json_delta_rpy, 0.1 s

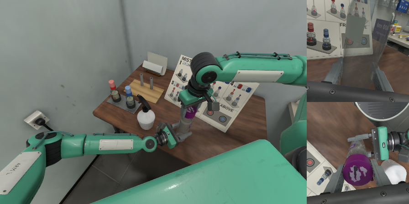R 377 -263 240, 0 0 -100, -11 99 1, 51. L 379 -280 85, 12 -99 -11, -99 -12 0, 54. Base. Head -18 49. Camera 128 -27 666, 62 -20 -76, -31 -95 0

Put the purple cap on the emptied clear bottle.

{"right": {"position": {"x": 0.4, "y": 0.2, "z": -2.8}, "grip": 0.38}, "left": {"grip": 0.40}}
